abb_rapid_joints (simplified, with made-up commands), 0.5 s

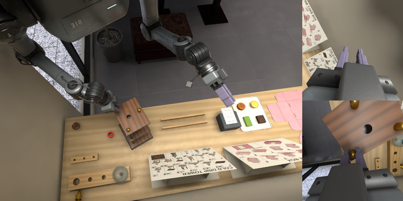R joints -37 5 -14 126 -28 -77 -18, 219 -96 335, 13 23 -96, 87 -50 0, 19. L joints -5 6 -6 124 2 -45 46, 570 212 606, 96 -7 -28, 13 -76 63, 26. Torso joints 776. Base. Camera 597 -172 1164, -33 27 -90, 62 78 0
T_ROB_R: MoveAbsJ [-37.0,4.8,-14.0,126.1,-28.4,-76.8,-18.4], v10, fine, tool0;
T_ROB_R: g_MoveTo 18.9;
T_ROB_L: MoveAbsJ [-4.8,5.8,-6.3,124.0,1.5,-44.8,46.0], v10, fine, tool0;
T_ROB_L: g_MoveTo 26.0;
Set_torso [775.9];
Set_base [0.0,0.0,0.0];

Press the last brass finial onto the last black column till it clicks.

T_ROB_R: MoveAbsJ [-36.9,5.1,-14.3,126.1,-28.1,-76.8,-18.1], v10, fine, tool0;
T_ROB_R: g_MoveTo 33.9;
T_ROB_L: MoveAbsJ [-4.9,5.8,-6.3,124.0,1.6,-44.8,45.9], v10, fine, tool0;
Set_base [0.1,-0.1,0.0];
